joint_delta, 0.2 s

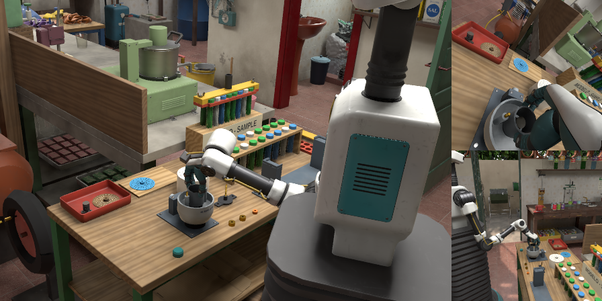R joints 5 15 105 -11 -83 43, 446 -374 129, 1 -1 -100, 74 -68 1, 45, tips 15 17 124, 24 76 126, 6 77 125, -10 42 56, -22 41 51. Torso joints 447. Base. Camera 47 845 881, 22 -87 -43, -96 -28 6

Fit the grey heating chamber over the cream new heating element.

R497500496499506502485t501517497i499491499m500492498r500500500l500500500 B500500500
